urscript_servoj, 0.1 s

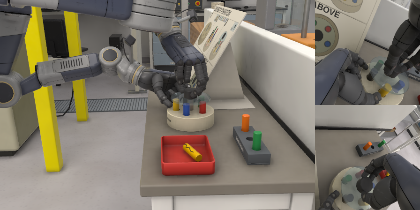R joints -12 78 -88 64 52 -113 133, 494 33 88, 1 0 -100, 48 -88 0, 24, tips 9 28 123, 25 66 125, 6 68 124, -10 43 56, -22 42 51. L joints 13 -10 -11 107 42 -42 21, 477 75 46, 31 -80 -51, -94 -34 -3, 38, tips 18 -11 125, 15 -83 126, 6 -44 74, -10 -40 66, -21 -39 59. Torso joints 651. Base. Camera 301 -734 332, 13 93 -34, 99 -15 -3
servoj([-0.2025, 1.3664, -1.5403, 1.1176, 0.9099, -1.9717, 2.3179]) # right
rq_move(191) # right
set_thumb([0.009, 0.028, 0.123]) # right
set_index([0.025, 0.066, 0.125]) # right
set_middle([0.006, 0.068, 0.124]) # right
set_ring([-0.010, 0.043, 0.056]) # right
set_little([-0.022, 0.042, 0.051]) # right
servoj([0.2221, -0.1769, -0.1956, 1.8653, 0.7287, -0.7311, 0.3644]) # left
rq_move(155) # left
set_thumb([0.018, -0.011, 0.125]) # left
set_index([0.015, -0.083, 0.126]) # left
set_middle([0.006, -0.044, 0.074]) # left
set_ring([-0.010, -0.040, 0.066]) # left
set_little([-0.021, -0.039, 0.059]) # left
set_torso([0.651])
set_base([0.000, 0.000, 0.0000])

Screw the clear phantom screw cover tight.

servoj([-0.2060, 1.3670, -1.5368, 1.1046, 0.9124, -1.9739, 2.3197]) # right
rq_move(228) # right
set_thumb([0.013, 0.032, 0.122]) # right
set_index([0.024, 0.064, 0.124]) # right
set_middle([0.005, 0.065, 0.124]) # right
servoj([0.2182, -0.1822, -0.2002, 1.8404, 0.7161, -0.7135, 0.3498]) # left
rq_move(156) # left
set_thumb([0.000, -0.011, 0.123]) # left
set_index([0.013, -0.083, 0.125]) # left
set_torso([0.650])
set_base([0.000, 0.000, -0.0002])
